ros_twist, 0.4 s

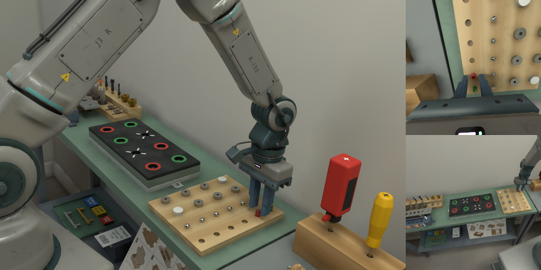R 538 -165 43, 0 0 -100, 23 97 0, 26. Base. Camera -146 -526 552, 72 56 -42, 63 -77 6

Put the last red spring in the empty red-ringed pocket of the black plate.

twist: {linear: {x: 0.000, y: 0.000, z: -0.019}, angular: {x: 0.00, y: 0.00, z: 0.00}}
gripper: {position: 0.026}
cmd_vel: {linear: {x: 0.000, y: 0.000}, angular: {z: 0.000}}
